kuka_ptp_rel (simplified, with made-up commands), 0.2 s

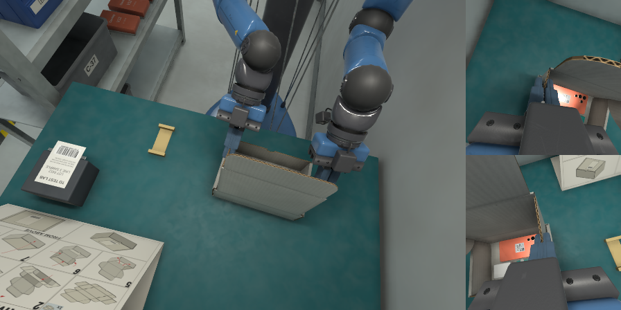R joints -27 -1 109 -23 -71 32, 543 -76 178, 69 -6 -72, -9 -100 0, 2. L joints -14 7 107 -11 -80 18, 586 136 198, 59 5 -81, 10 -100 1, 6. Torso joints 774. Base. Camera 765 -68 687, -39 0 -92, -22 97 10

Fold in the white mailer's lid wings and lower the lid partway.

R: PTP_REL {A1 -2.76, A2 -5.39, A3 -0.44, A4 -7.97, A5 10.61, A6 8.57}
R: GRIP(0.2)
L: PTP_REL {A1 -1.63, A2 -6.89, A3 3.45, A4 -3.67, A5 10.86, A6 3.60}
L: GRIP(8.0)
SET_base({forward 0.1, left 0.1, turn_left 0.05})
